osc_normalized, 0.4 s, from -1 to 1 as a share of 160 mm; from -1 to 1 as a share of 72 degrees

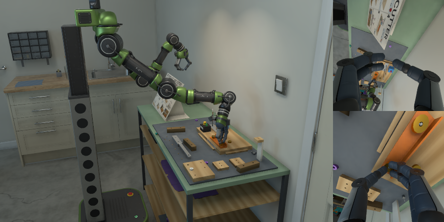R 624 -448 70, 0 -1 -100, 79 61 -1, 3, tips 0 -11 146, 12 9 146, -12 9 147. L 604 134 358, 3 -12 -99, 97 26 0, 15, tips 0 16 130, 12 -15 131, -12 -16 130. Base. Camera -39 -1781 778, 24 91 -34, 96 -27 -3

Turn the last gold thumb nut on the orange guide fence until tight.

[-0.002, -0.006, 0.018, 0.000, 0.000, 0.000, 0.92, 0.000, 0.000, 0.000, 0.000, -0.013, -0.007, 0.000, -0.005, -0.007, -0.002, -0.005, 0.002, 0.000, 0.000, 0.000, 0.76, 0.000, 0.000, 0.000, 0.000, 0.000, 0.000, 0.000, 0.000, 0.000, 0.000, 0.000, 0.000]
